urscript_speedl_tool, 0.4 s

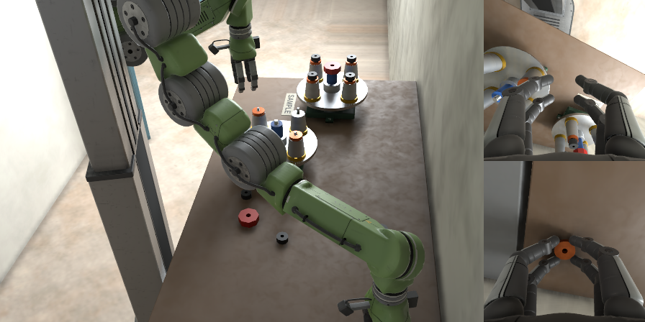R 194 945 591, 0 100 0, -12 0 99, 14, tips 19 -15 146, 18 15 147, -18 17 147, -18 -15 147. L -57 782 1326, 0 100 0, -20 0 98, 33, tips 19 24 146, 18 -25 146, -18 -25 147, -18 24 146. Base. Camera 960, -5 63 78, 100 8 0

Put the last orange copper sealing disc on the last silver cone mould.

speedl(in_tool([0.000, 0.000, 0.000, 0.00, 0.00, 0.00]), a=5) # right
rq_move(255) # right
set_thumb([0.000, 0.007, -0.003]) # right
set_index([0.000, -0.010, -0.004]) # right
set_middle([0.000, -0.010, -0.004]) # right
set_ring([0.000, 0.011, -0.004]) # right
speedl(in_tool([0.000, 0.000, 0.000, 0.00, 0.00, 0.00]), a=5) # left
rq_move(189) # left
set_thumb([0.000, 0.000, 0.000]) # left
set_index([0.000, 0.000, 0.000]) # left
set_middle([0.000, 0.000, 0.000]) # left
set_ring([0.000, 0.000, 0.000]) # left
set_base([0.000, 0.000, 0.000])
